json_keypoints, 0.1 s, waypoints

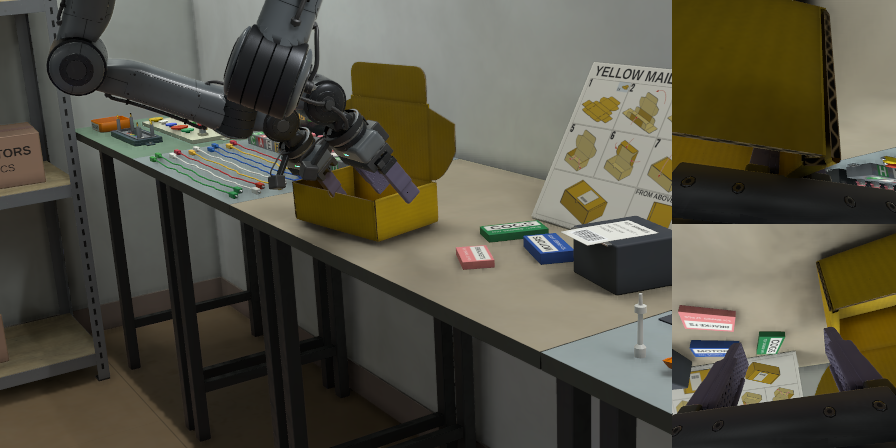R 253 -82 930, 58 -19 -79, 30 95 0, 79. L 383 183 857, 58 -7 -81, 13 99 1, 13. Base. Camera -969 -1135 1327, 69 67 -27, 68 -73 -7
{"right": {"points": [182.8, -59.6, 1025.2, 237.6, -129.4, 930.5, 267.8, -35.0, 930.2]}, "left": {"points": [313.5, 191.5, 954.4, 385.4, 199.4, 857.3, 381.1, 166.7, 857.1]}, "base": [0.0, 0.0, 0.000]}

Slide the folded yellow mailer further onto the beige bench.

{"right": {"points": [199.1, -108.1, 1023.1, 254.1, -177.5, 928.2, 284.1, -83.0, 928.2]}, "left": {"points": [349.6, 158.9, 953.1, 420.3, 169.8, 855.9, 419.8, 145.8, 855.9]}, "base": [0.0, -0.3, 0.000]}
